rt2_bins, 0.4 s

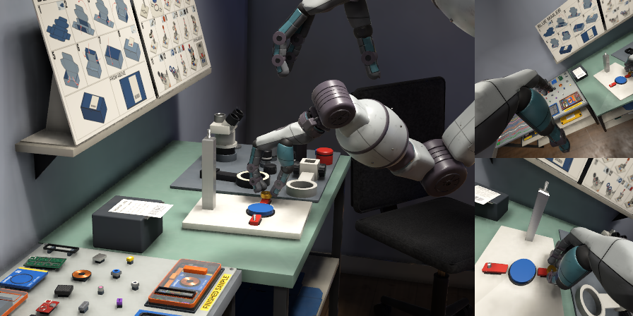R 742 6 57, 13 8 -99, 93 -35 10, 18, tips 21 37 153, 34 75 155, 9 75 154. L 567 444 426, 0 0 -100, -100 0 0, 119, tips 22 14 152, 30 -130 154, 6 -130 154. Base. Camera 436 1715 662, 21 -93 -30, -98 -22 1

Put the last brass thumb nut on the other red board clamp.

0 128 128 144 128 128 128 179 129 123 129 128 136 128 128 137 129 128 128 128 128 128 128 0 128 128 128 128 128 128 128 128 128 128 128 128
